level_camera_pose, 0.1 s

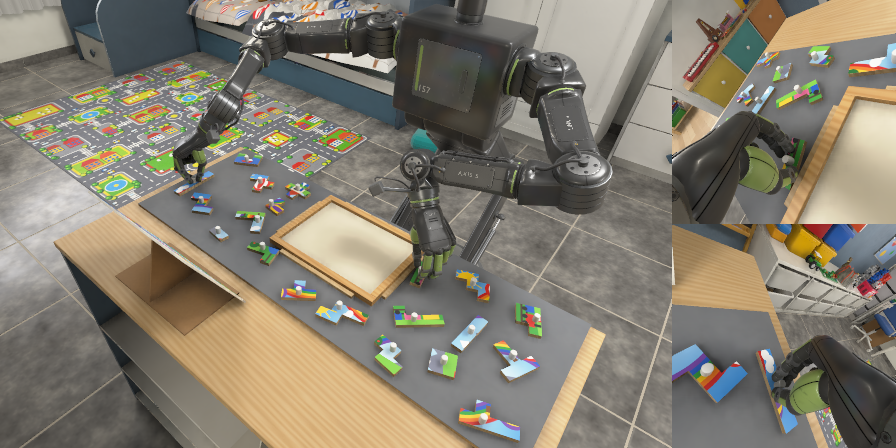R -366 698 1003, 0 100 0, -100 0 -10, 5, tips 15 35 125, 24 54 126, 6 55 125, -10 40 64, -21 39 57. L 203 698 680, 0 100 0, -31 0 95, 19, tips 15 -30 125, 24 -64 126, 6 -64 125, -10 -40 66, -21 -40 60. Base. Camera 732, 2 65 76, 100 -3 0
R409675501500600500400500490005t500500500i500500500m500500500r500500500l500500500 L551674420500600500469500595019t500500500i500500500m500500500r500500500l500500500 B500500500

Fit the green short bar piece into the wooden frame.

R408674501500600500400500490000t500503499i499498499m500499500 L551675420500600500469500595019i500501500
